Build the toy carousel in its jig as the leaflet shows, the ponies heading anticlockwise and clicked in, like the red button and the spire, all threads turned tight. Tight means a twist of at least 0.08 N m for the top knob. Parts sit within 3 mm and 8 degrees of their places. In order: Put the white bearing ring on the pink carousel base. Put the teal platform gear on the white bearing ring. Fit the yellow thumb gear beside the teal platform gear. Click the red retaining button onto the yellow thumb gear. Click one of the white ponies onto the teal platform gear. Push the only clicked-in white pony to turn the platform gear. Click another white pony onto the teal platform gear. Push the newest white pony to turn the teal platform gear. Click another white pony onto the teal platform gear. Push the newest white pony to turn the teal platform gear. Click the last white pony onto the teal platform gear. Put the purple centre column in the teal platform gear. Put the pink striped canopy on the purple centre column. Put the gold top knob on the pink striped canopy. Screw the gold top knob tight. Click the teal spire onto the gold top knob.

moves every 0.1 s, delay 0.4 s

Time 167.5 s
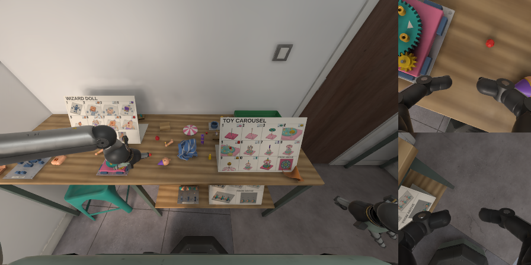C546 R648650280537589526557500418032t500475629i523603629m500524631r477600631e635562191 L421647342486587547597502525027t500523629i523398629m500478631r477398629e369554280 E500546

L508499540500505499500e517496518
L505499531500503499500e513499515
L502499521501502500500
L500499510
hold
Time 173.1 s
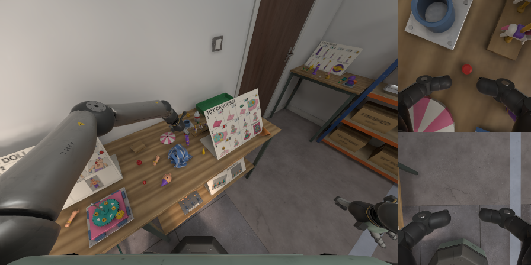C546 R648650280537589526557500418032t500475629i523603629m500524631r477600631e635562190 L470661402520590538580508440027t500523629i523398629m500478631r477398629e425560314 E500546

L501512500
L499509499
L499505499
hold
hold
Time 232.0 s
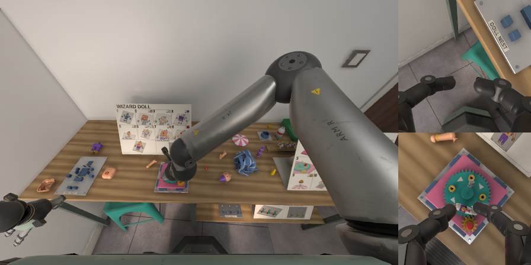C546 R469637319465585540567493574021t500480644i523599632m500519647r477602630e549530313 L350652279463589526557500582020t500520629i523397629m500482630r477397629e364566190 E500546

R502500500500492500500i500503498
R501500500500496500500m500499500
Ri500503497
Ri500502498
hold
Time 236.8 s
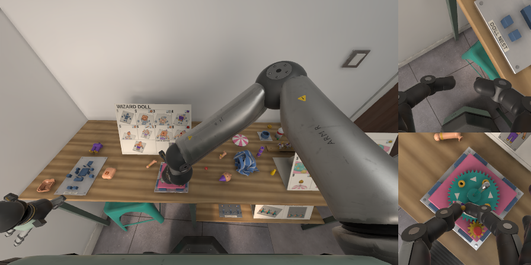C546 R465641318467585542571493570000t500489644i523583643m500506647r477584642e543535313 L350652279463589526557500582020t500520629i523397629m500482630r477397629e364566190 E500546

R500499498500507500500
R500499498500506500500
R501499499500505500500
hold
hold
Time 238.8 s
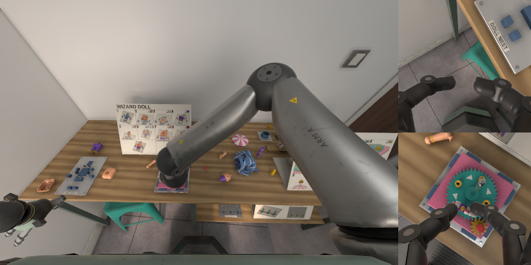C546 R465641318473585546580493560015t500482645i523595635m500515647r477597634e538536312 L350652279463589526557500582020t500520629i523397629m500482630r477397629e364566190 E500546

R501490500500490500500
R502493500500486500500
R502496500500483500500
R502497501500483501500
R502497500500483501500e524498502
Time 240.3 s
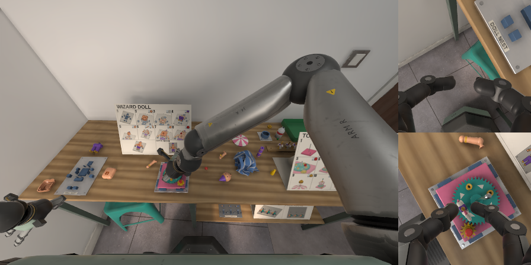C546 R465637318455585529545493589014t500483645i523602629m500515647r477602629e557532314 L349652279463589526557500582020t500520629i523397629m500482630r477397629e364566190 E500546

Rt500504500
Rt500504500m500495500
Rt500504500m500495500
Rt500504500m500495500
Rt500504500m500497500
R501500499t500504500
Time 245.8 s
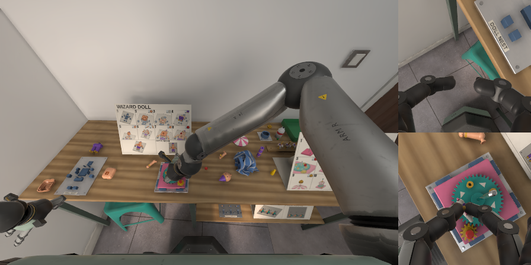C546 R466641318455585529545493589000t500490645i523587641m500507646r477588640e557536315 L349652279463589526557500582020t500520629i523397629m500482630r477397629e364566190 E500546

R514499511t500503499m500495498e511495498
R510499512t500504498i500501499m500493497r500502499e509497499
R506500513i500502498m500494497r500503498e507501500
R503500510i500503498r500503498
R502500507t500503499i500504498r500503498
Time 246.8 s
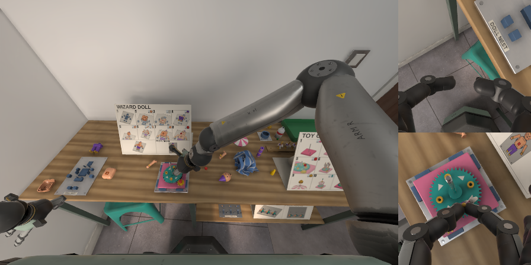C546 R474642327455585529545493589000t500491644i523585642m500506646r477586641e566535314 L349652279463589526557500582020t500520629i523397629m500482630r477397629e364566190 E500546

R501499498
Rm500497499
Rm500496498
Ri500501500m500496498
Rt500499500i500505497m500500499r500504497
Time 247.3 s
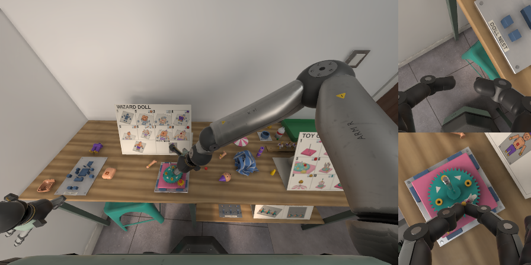C546 R474642326456585529545493589000t500492644i523586641m500504645r477586641e566535314 L349652279463589526557500582020t500520629i523397629m500482630r477397629e364566190 E500546

Rt500494501i500511492m500507501r500511492
Rt500490501i500512491m500512502r500513491
Ri500512491m500512502
Rr500507495
Rr500504496
Ri500501499
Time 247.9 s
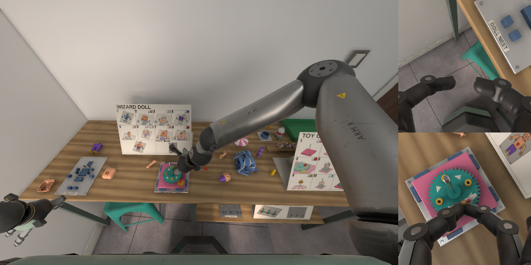C546 R474642326455585529545493589000t500489644i523593637m500507645r477593637e566535314 L349652279463589526557500582020t500520629i523397629m500482630r477397629e364566190 E500546

R501499499t500499500
R501495499r500504497
R501490499r500504496
R501488499
R500490499r500501499
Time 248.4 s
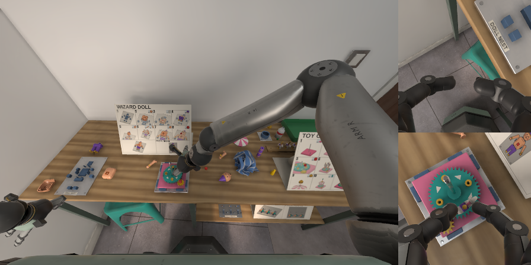C546 R474642326455585529545493589018t500482645i523602629m500517647r477600632e566535314 L349652279463589526557500582020t500520629i523397629m500482630r477397629e364566190 E500546

R500494499
hold
hold
hold
R502488499
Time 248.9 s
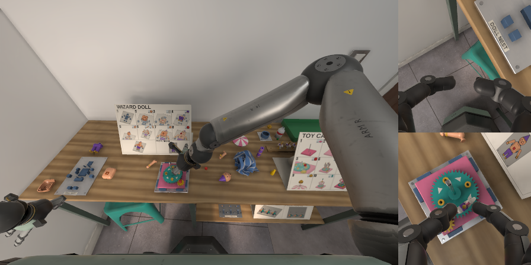C546 R474637326455584530545493589018t500481645i523603629m500517647r477603629e567532313 L349652279463589526557500582020t500520629i523397629m500482630r477397629e364566190 E500546

R502475500
R503462502
R506454506500501499500
R513456514499504499500
R518463522499506499500e516475485
R519474524499506499500
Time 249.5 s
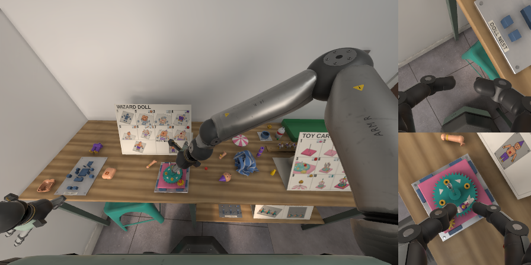C546 R474630327455585529545493589018t500481645i523603629m500517647r477603629e570525311 L349652279463589526557500582020t500520629i523397629m500482630r477397629e364566190 E500546

R519482522499506499500
R523488522499507499500
R529489525500510498500
R536490525499512498500
R542490525498514497500
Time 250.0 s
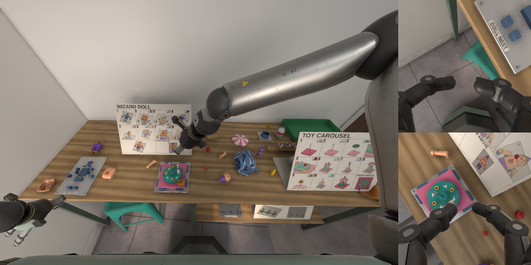C546 R482610337459586532552493585018t500481645i523603629m500517647r477603629e578513304 L349652279463589526557500582020t500520629i523397629m500482630r477397629e364566190 E500546

R546493522498515497500
R548496519498516498500
R549498517498517498500e517497491
R550499515498517497500e514496491
R550499514497517497500
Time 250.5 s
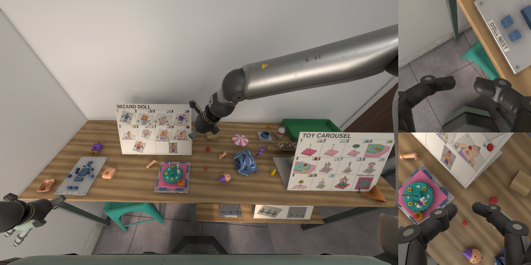C546 R500605351470588537569493572018t500481645i523603629m500517647r477603629e588511300 L349652279463589526557500582020t500520629i523397629m500482630r477397629e364566190 E500546

R551499514497517498500
R551499514497517498500
R551500514497517498500
R550500514497517498500
R550499514497517499500e513512498
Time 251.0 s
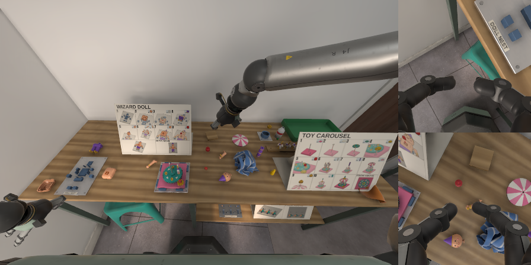C546 R528604360486591540588493547018t500481645i523603629m500517647r477603629e598511295 L349652279463589526557500582020t500520629i523397629m500482630r477397629e364566190 E500546

R550499514497517499500
R550500513496516499500
R551499514496517499500
R550500514497517499500
R550500514497517500500
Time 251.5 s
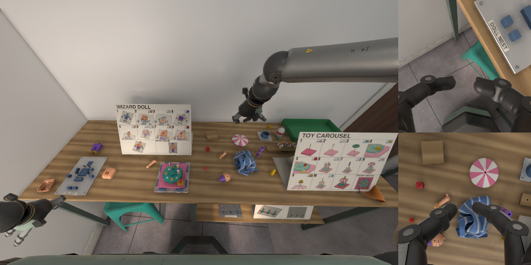C546 R555604368500593536598493517018t500481645i523603629m500517647r477603629e605516292 L349652279463589526557500582020t500520629i523397629m500482630r477397629e364566190 E500546

R551501513497517500500
R551503510497517500500
R551506506497517500500
R548510500497515500500
R542514495498514500500
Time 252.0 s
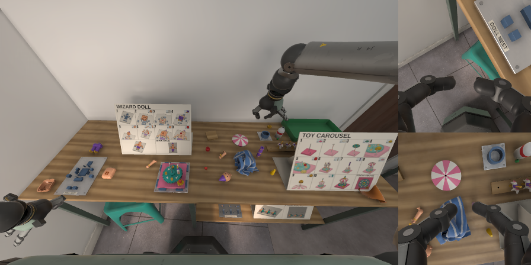C546 R583604377511596527599493485018t500481645i523603629m500517647r477603629e607519293 L349652279463589526557500582020t500520629i523397629m500482630r477397629e363566190 E500546

R533516491499511500500
R524516488499508500500e511514497
R520521486499507501500
R520530485499506501500
R516535488499505500500
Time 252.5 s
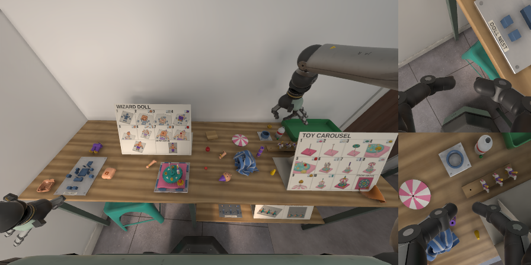C546 R608610378516597518590493458018t500481645i523603629m500517647r477603629e610525293 L349652279463589526557500582020t500520629i523397629m500482630r477397629e363566189 E500546

R512537491500504500500
R507536494500502500500e506523501
R504535495500501500500e504525503
R501528498e501522504
R500521499e500517503
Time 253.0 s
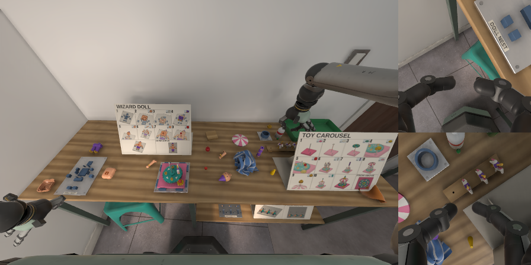C546 R618625372517597514585492448018t500481645i523603629m500517647r477603629e615534292 L349651279463589526557500582020t500520629i523397629m500482630r477397629e363566190 E500546

R500511499e500511502
hold
hold
hold
hold
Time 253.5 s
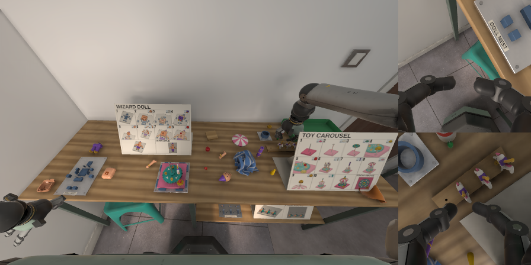C546 R619641370517598513584492447018t500481645i523603629m500517647r477603629e617544293 L349652279463589526557500582020t500520629i523397629m500482630r477397629e363566189 E500546

hold
R503504501500501500500
R505509503
R505512503
R503512502
R501511501
R501509499
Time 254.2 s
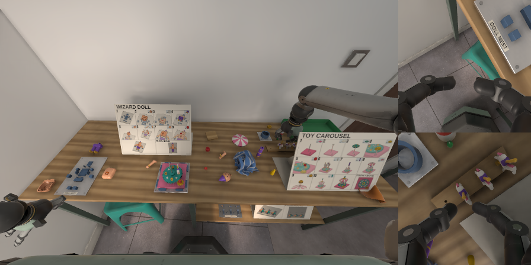C546 R620643371518598513584492446018t500481645i523603629m500517647r477603629e616546294 L349652279463589526557500582020t500520629i523397629m500482630r477397629e363566190 E500546

hold
R500501499
R500500499
hold
Rt500502500m500497500
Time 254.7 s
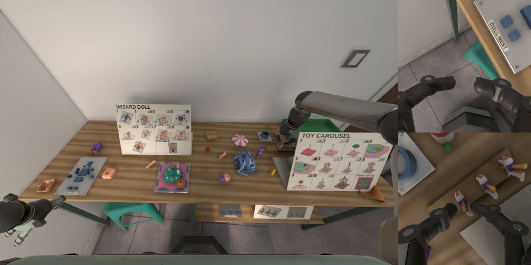C546 R621649372518598513584492446018t500481645i523603629m500517647r477603629e615549295 L349652279463589526557500582020t500520629i523397629m500482630r477397629e363566189 E500546

Rt500505500m500494500
Rt500505500
Rt500505500m500494500
Rt500505500m500494500
Rt500505500m500494500
Rt500505500m500494500
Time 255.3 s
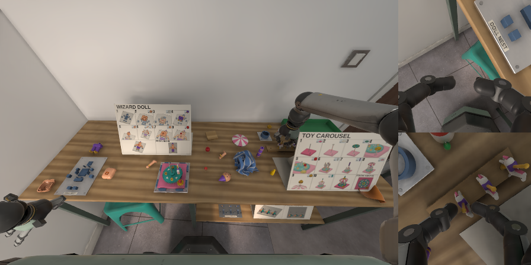C546 R621649372518598513584492446012t500484645i523603629m500514647r477603629e615549295 L349652279463589526557500582020t500520629i523397629m500482630r477397629e363566189 E500546

Rt500501500m500497499
Rt500505498i500498502m500491496r500498502
Rt500508495i500494505m500486492r500494505
Rt500511494m500483491
Ri500494505m500484492r500494505
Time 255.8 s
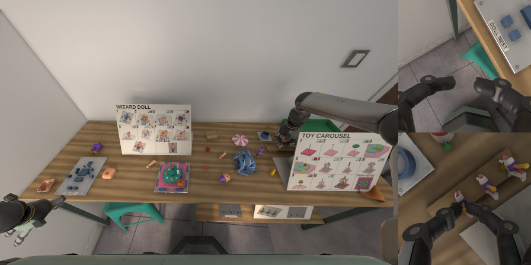C546 R621649372518598513584492446001t500489646i523603629m500508648r477603629e615549295 L349652279463589526557500582020t500520629i523397629m500482630r477397629e363566190 E500546

Rt500511495i500494505m500484492r500494505
Ri500494505r500494505
Ri500493505r500493505
hold
hold
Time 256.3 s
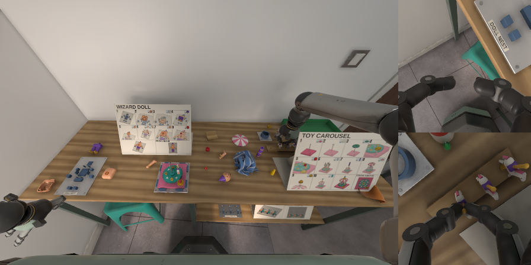C546 R621649372518598513584492446000t500490644i523596634m500506647r477596634e615549295 L349652279463589526557500582020t500520629i523397629m500482630r477397629e363566190 E500546

R500499499i500498501r500498501
Ri500498501r500498501
Ri500497501r500497502
Ri500497502r500497502
Ri500496502
Ri500496502r500499500
R500497499
R500492499i500497501
R500487499i500497501r500497501
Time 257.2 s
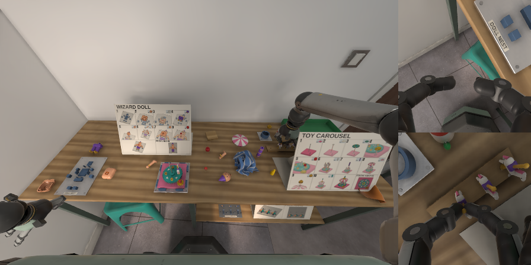C546 R621649372518598513584492446000t500490644i523585642m500506647r477585642e615549295 L349652279463589526557500582020t500520629i523397629m500482630r477397629e363566189 E500546

R500483499
R500483499i500498501r500495502
R500485499r500495502
R500490499
R501496499
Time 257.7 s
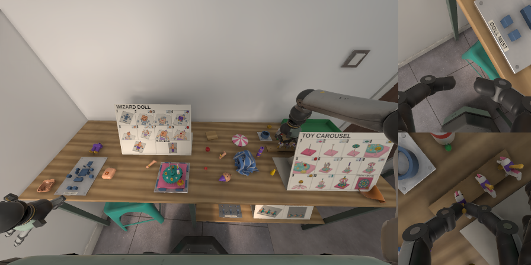C546 R621645372518597514584492446000t500490644i523579645m500506647r477582643e616547294 L349652279463589526557500582020t500520629i523397629m500482630r477397629e363566189 E500546

hold
hold
R500499499
R500493499
R499483500
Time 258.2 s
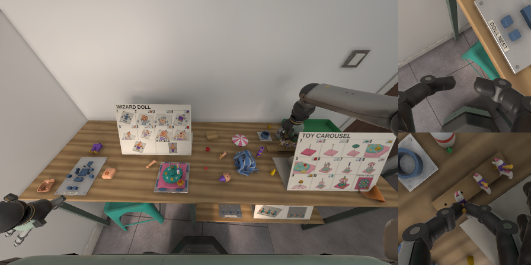C546 R621640372518598513584492446000t500490644i523578645m500506647r477578645e616545294 L349652279463589526557500582020t500520629i523397629m500482630r477397629e363566190 E500546

R498472501
R495465501500499500500
R491460504500497500500
R487459507500495500500
R484463509499494500500
R482470510499494500500
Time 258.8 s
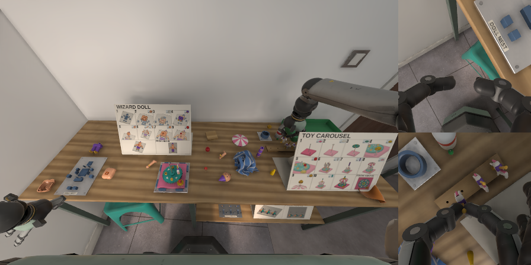C546 R620632373518598514584493446000t500490644i523578645m500506647r477577645e616540293 L349652279463589526557500582020t500520629i523397629m500482630r477397629e363566189 E500546

R480476510500494500500
R477479509500493500500
R471480506500490500500
R461481502500487500500e486481502
R454484497500485500500e487478500
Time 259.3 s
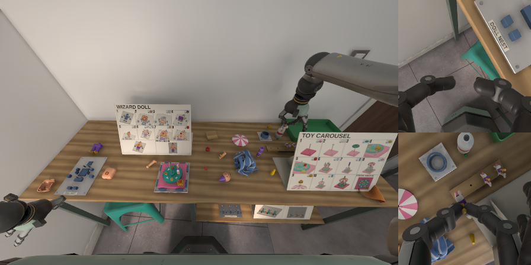C546 R612613377516598515589492455000t500490644i523578645m500506647r477577645e610531295 L349652279463589526557500582020t500520629i523397629m500482630r477397629e363566190 E500546

R452490490500484500500e492485499
R452495486500484500500
R453497485500484500500
R453498484500484501500
R454500483499485501500
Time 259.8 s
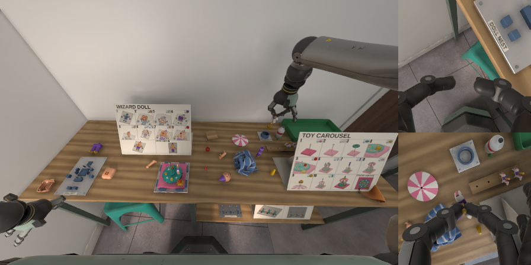C546 R592603379513597518597492476000t500490644i523578645m500506647r477577645e604522296 L349652279463589526557500582020t500520629i523397629m500482630r477397629e363566189 E500546

R453499483499485500500
R452499483500484500500
R453499483500484500500
R453499482500484501500e483493506
R453499482500484501500
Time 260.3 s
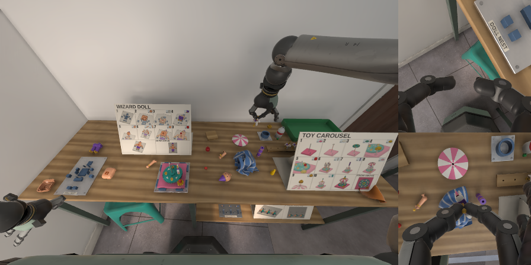C546 R565602371508597521599491506000t500490644i523578645m500506647r477577645e601519297 L349652279463589526557500582020t500520629i523397629m500482630r477397629e363566190 E500546

R454499483500485500500
R452499483500484500500
R453499483500484500500
R453499483500485501500
R453499483500485501500
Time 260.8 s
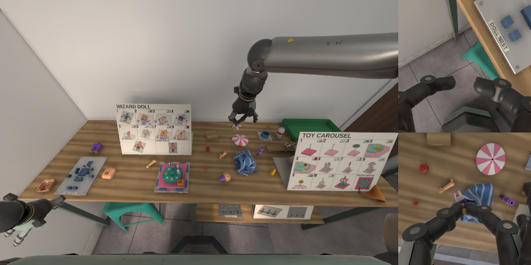C546 R538602362501597523593490535000t500490644i523578645m500506647r477577645e592516300 L349652279463589526557500582020t500520629i523397629m500482630r477397629e364566190 E500546

R454499483500484500500
R453500482500484500500
R454501481500485500500
R454501479500485501500
R457503476500485501500
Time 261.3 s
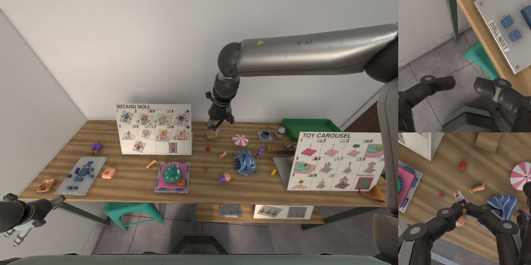C546 R512602353495597522579490561000t500490644i523578645m500506647r477577645e577514305 L349652279463589526557500582020t500520629i523397629m500482630r477397629e364566190 E500546

R459506473500486501500e469498502
R461509469500487500500e469499501
R465511467501489500500
R470517466501490501500
R475522467500491501500
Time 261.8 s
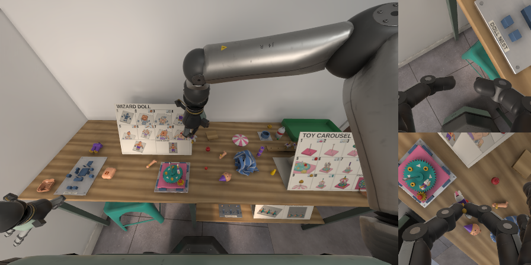C546 R486604341489597520558490581000t500490644i523578645m500506647r477577645e561514307 L349652279463589526557500582020t500520629i523397629m500482630r477397629e364566190 E500546

R480529472500493500500
R486536479500495500500
R491541486
R497542494500499501500
R500536498
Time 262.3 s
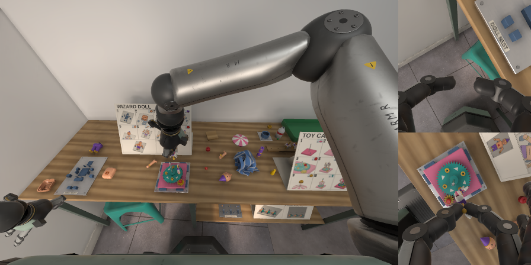C546 R469614324486597518541489591000t500490644i523578645m500506647r477577645e547519309 L350652279463589526557500582020t500520629i523397629m500482630r477397629e364566190 E500546

R501526498e496524506
R501516498
R501506499
hold
hold
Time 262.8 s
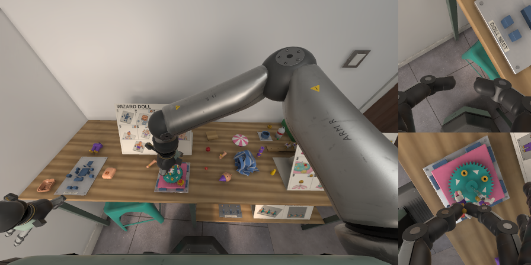C546 R465635319485597517537489592000t500490644i523578645m500506647r477577645e542532312 L350652279463589526557500582020t500520629i523397629m500482630r477397629e364566190 E500546

hold
hold
hold
R502499499
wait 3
R502503498501499499500
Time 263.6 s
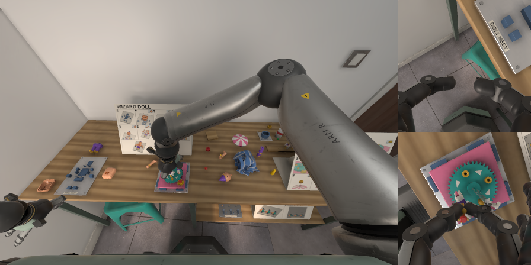C546 R465638319485597518537489592000t500490644i523578645m500506647r477577645e542534313 L350652279463589526557500582020t500520629i523397629m500482630r477397629e364566190 E500546

R502507496501498499500
R501508497
R501506498
R502503499
hold
R501499499
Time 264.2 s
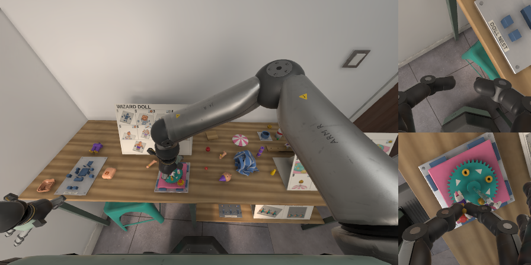C546 R465640319485597518536488593000t500490644i523578645m500506647r477577645e541535313 L350652279463589526557500582020t500520629i523397629m500482630r477397629e364566190 E500546

hold
Rt500508497m500487494
Rt500503499m500496498
Rt500499500m500501500
hold
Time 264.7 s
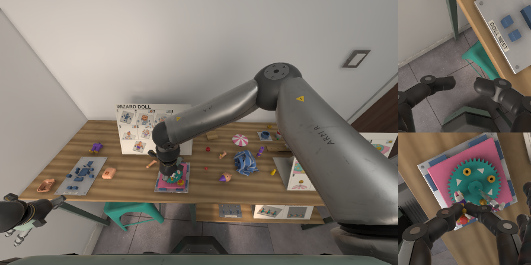C546 R466641319485597518536488593000t500490644i523578645m500506647r477577645e541536313 L350652279463589526557500582020t500520629i523397629m500482630r477397629e364566190 E500546

Rt500499500
Rt500499500m500500499
Rt500497500m500502500
Rt500493500i500508496m500508500r500508496
Ri500514492r500514492
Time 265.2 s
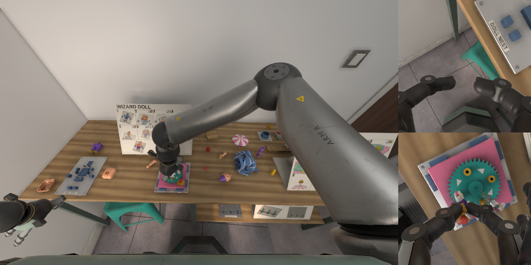C546 R466641319485597518536488593002t500488645i523578645m500508647r477577645e541536313 L350652279463589526557500582020t500520629i523397629m500482630r477397629e364566190 E500546

Rt500496500i500517490m500505500r500514492
Rt500499500i500513491r500513492
Ri500511492r500510494
Ri500508494r500508494
R501494499501500502500r500506495
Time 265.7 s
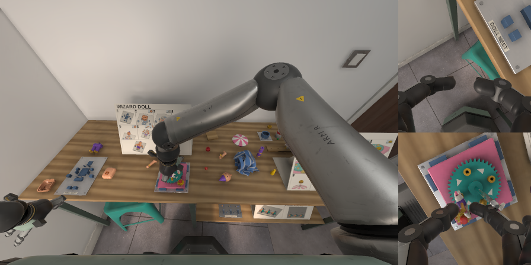C546 R466641319485597518536488593015t500482645i523590639m500515647r477589639e541536313 L350652279463589526557500582020t500520629i523397629m500482630r477397629e364566190 E500546

R502489499502500505500i500502498
R503491499503500510500
R504495499504501515500i500502498
R505497499504501517500i500503497r500501499
R504497499504501516500
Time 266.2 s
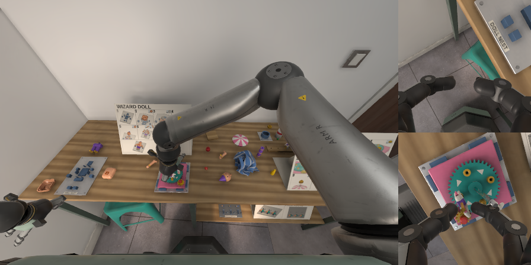C546 R466639319482596519536488592016t500482645i523601631m500515647r477601630e544535313 L350652279463589526557500582020t500520629i523397629m500482630r477397629e364566190 E500546

R502498498503501512500
R501498498503501508500
hold
hold
R501500499500500501500
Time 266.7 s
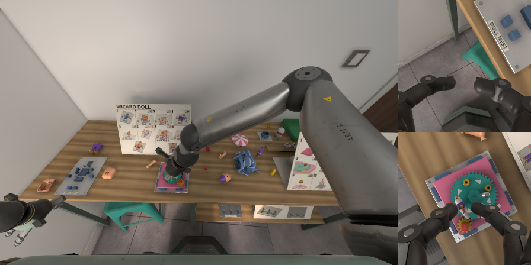C546 R466637319458587526540492591016t500482645i523601631m500516647r477602629e561540315 L349652279463589526557500582020t500520629i523397629m500482630r477397629e363566190 E500546

hold
R502499499
Rt500502500i500502498m500498500
Rt500505500m500494500
Rt500505500
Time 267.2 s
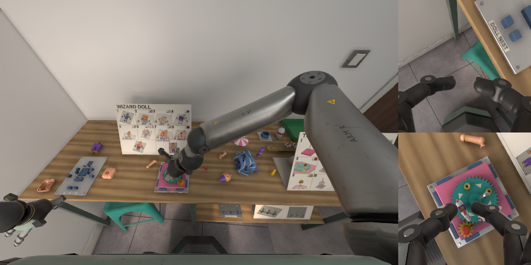C546 R466637319455585528541492591016t500482645i523601631m500516647r477603629e564541315 L349652279463589526557500582020t500520629i523397629m500482630r477397629e364566190 E500546

Rt500505500m500494500
Rt500505500m500494500
Rt500505500m500494500
R501500499t500505500
R501503498t500503500m500498499
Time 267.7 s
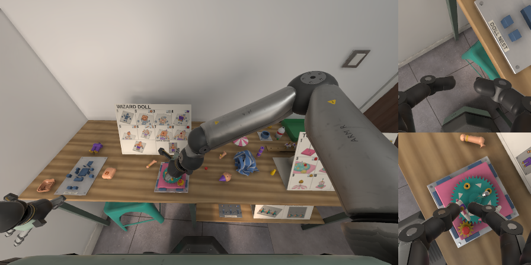C546 R466637319455585528541492591006t500487645i523600632m500510647r477603629e564541315 L349652279463589526557500582020t500520629i523397629m500482630r477397629e364566190 E500546

R501507497t500507497i500502498m500488494r500498502
R502508496t500510495i500497503m500483491r500494505
R502508495t500503499i500493506m500493498r500494505
R502509496t500505498i500496503m500492497r500494505
R502511498t500505498i500499500r500494505
